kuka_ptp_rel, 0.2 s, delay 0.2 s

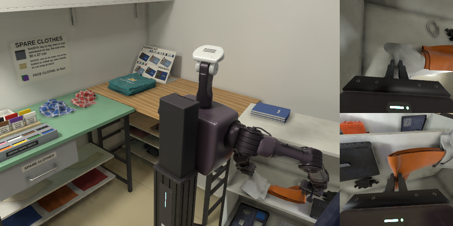R joints 67 41 -121 46 -8 24 -78, 636 -351 543, 45 35 -82, -34 92 20, 9. L joints 70 4 -122 67 -28 -34 -23, 562 -34 544, 56 -12 -82, 10 -97 20, 10. Torso joints 575. Base. Camera -848 -666 1661, 65 62 -43, 70 -72 2

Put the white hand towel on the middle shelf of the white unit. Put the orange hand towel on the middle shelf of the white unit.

R: PTP_REL {A1 -1.25, A2 -0.83, A3 0.45, A4 -0.70, A5 0.99, A6 -1.77, A7 0.11}
R: GRIP(5.5)
L: PTP_REL {A1 -1.28, A2 -1.58, A3 -0.28, A4 -3.03, A5 -0.02, A6 -0.02, A7 -0.47}
L: GRIP(5.2)
